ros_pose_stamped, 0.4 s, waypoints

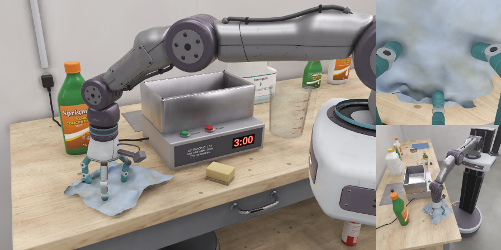R 576 -10 14, 8 0 -100, 51 86 4, 76, tips 0 -46 123, 37 21 123, -39 23 123. Camera 165 571 461, 31 -86 -40, -94 -34 -1
pose: {position: {x: 0.5764, y: -0.0101, z: 0.0139}, orientation: {x: 0.267, y: 0.963, z: 0.010, w: 0.040}}
gripper: {position: 0.0757}
thumb: {thumb_x: 0.0000, thumb_y: -0.0461, thumb_z: 0.1231}
index: {index_x: 0.0369, index_y: 0.0213, index_z: 0.1226}
middle: {middle_x: -0.0390, middle_y: 0.0225, middle_z: 0.1235}

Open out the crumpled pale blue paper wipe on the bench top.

pose: {position: {x: 0.5817, y: -0.0103, z: 0.0137}, orientation: {x: 0.267, y: 0.962, z: 0.016, w: 0.061}}
gripper: {position: 0.1085}
thumb: {thumb_x: 0.0000, thumb_y: -0.0576, thumb_z: 0.1227}
index: {index_x: 0.0584, index_y: 0.0338, index_z: 0.1209}
middle: {middle_x: -0.0493, middle_y: 0.0289, middle_z: 0.1226}
